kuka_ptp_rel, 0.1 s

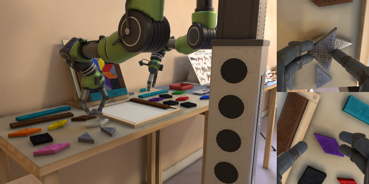R joints 34 -10 102 27 -108 38, 383 -361 82, 27 -12 -96, 28 -94 20, 49, tips 0 -33 145, 12 33 147, -12 33 147. L joints -13 -6 93 39 -95 80, 384 83 56, 0 1 -100, -41 -91 -1, 28, tips 0 23 145, 12 -22 147, -12 -22 147. Torso joints 816. Base. Camera -226 751 303, 51 -84 -20, -85 -52 0

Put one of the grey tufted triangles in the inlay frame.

R: PTP_REL {A1 -0.04, A2 2.63, A3 -2.50, A4 -5.65, A5 -0.46, A6 -7.82}
L: PTP_REL {A1 -4.47, A2 0.95, A3 -0.91, A4 -0.25, A5 3.34, A6 4.27}
L: GRIP(13.0)
